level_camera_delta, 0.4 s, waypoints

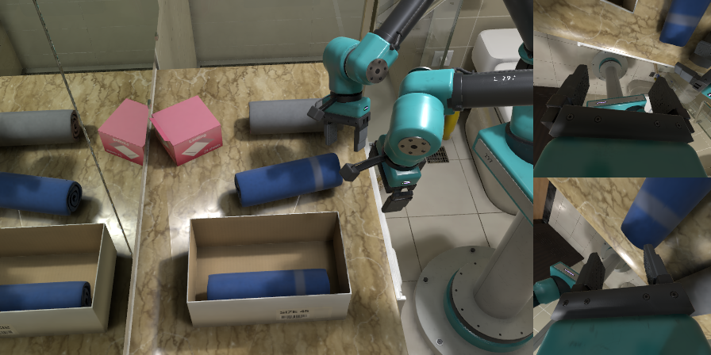R 170 958 857, 4 90 -43, -81 28 52, 62. L 219 861 663, -10 98 15, -18 -17 97, 94. Camera 1093, -1 79 62, 100 1 0

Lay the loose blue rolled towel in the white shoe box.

R539495508467464526500 L442553568512496506500
